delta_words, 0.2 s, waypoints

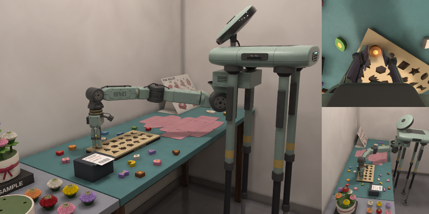R -325 481 1384, 0 100 0, 7 0 100, 39. Base. Camera 1331, 0 22 98, 100 2 0

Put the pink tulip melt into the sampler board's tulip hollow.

R right 12 up 24 near 8 ccw 4 open 7 B500500500
